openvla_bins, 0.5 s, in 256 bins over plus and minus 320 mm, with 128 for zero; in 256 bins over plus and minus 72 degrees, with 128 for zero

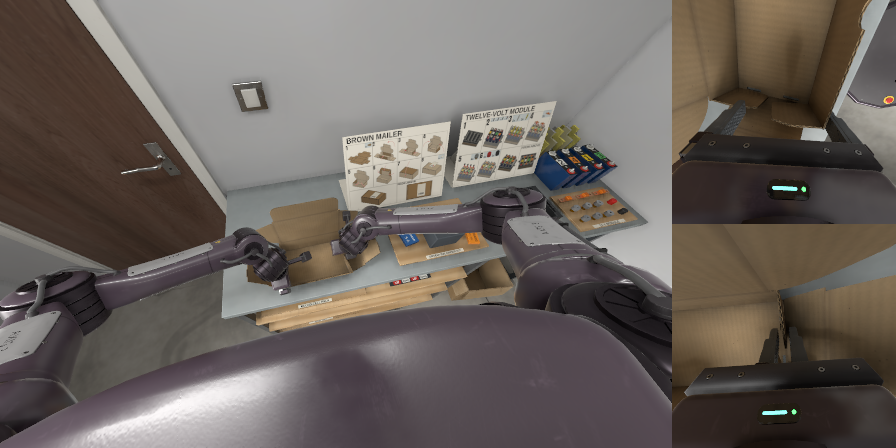R 32 88 818, -8 21 97, 97 -19 12, 15. L -174 162 744, -7 31 95, 27 92 -28, 110. Base. Head -12 58. Camera 777, 0 -53 -85

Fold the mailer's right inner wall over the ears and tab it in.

141 108 97 128 128 128 55 128 128 128 128 127 128 240 128 128 128 128 128
